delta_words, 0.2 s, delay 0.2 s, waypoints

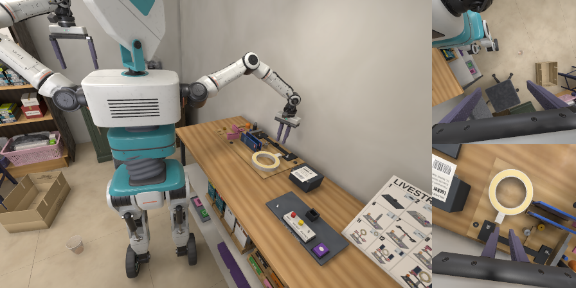R 426 600 963, -1 100 -1, -70 0 71, 27. L -639 248 978, 0 100 0, -98 0 -22, 128. Base. Camera 720, 3 56 83, 100 -6 0

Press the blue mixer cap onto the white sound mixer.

R right 1 near 1 tipaway 0 L right 1 away 1 tipaway 0 B500500627
